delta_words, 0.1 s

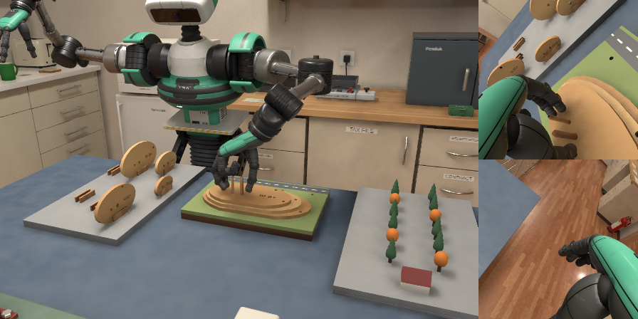R -660 129 1257, -1 100 0, -36 0 -93, 96, tips 15 -12 123, 21 106 124, 4 106 125, -13 107 122, -28 104 102. L -12 381 861, -4 99 -11, 93 0 -36, 42, tips 15 -19 125, 23 -76 126, 6 -75 126, -10 -40 66, -21 -39 60. Base. Camera 453, -1 35 94, 100 2 0

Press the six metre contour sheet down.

R right 0 L down 9 tipaway 0 close 1r500500500l501500500 B500500500
